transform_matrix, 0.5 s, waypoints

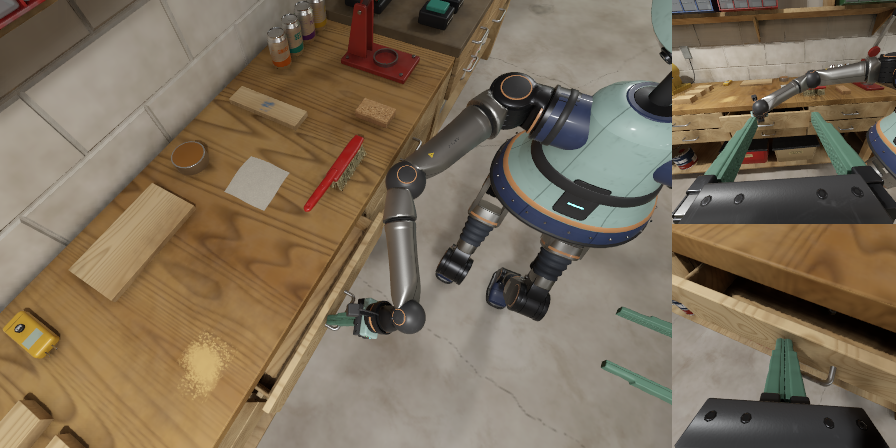R 616 -379 818, 25 -68 -69, -94 -34 -1, 0. L 467 65 1103, -4 -99 -16, -100 3 4, 80. Camera 740 -240 1664, -38 -28 -88, -50 86 -6
right matrix: 0.224 -0.941 0.253 0.616 -0.655 -0.338 -0.676 -0.379 0.722 -0.014 -0.692 0.818; gripper: 0.000
left matrix: 0.034 -0.999 -0.037 0.467 -0.165 0.031 -0.986 0.065 0.986 0.040 -0.164 1.103; gripper: 0.080

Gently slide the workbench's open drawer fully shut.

right matrix: 0.203 -0.951 0.233 0.615 -0.643 -0.309 -0.701 -0.425 0.739 -0.007 -0.674 0.818; gripper: 0.005
left matrix: 0.034 -0.999 -0.038 0.467 -0.166 0.032 -0.986 0.065 0.986 0.040 -0.164 1.103
